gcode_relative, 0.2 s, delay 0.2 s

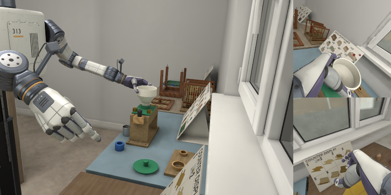R 568 -312 355, 50 50 -71, 71 -71 0, 40, tips 15 9 124, 15 85 125, 6 44 74, -10 40 66, -22 39 59. L 492 444 265, 78 -46 -42, -51 -86 1, 96, tips 15 17 120, 21 -105 124, 4 -102 125, -12 -99 121, -28 -99 105. Base. Camera 818 -763 585, -25 93 -28, 96 27 5

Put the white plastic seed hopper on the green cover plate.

T1 G91 G1 X0.0 Y0.0 Z0.0 A0.0 B0.0 C0.0 S39.6
T2 G91 G1 X-0.5 Y0.5 Z-0.7 A0.0 B0.0 C0.0 S90.4
